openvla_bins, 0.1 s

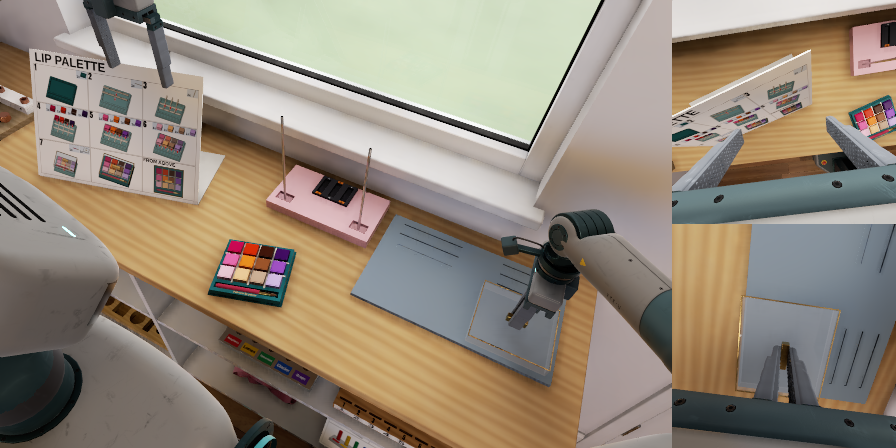R 356 185 867, -6 66 75, 44 -66 61, 11. L -397 -311 894, -6 65 75, 89 38 -26, 128. Base. Camera 813, 6 -65 -76

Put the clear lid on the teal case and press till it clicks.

118 119 121 128 127 127 0 128 128 128 128 128 128 255 128 128 128
